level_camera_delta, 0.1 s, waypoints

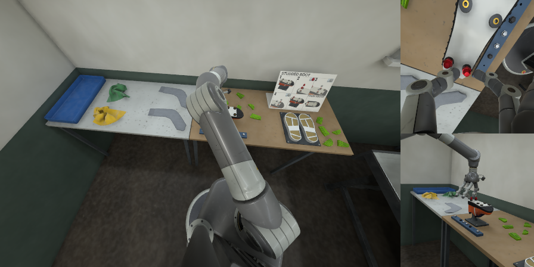R 97 750 632, 0 100 0, 26 0 -97, 25, tips 0 -26 176, 30 127 155, 0 23 178, -30 126 155. Camera 935, 0 87 50, 100 0 0

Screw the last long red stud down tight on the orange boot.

R500498500500479500499t500500500i500500500m500500500r500499501
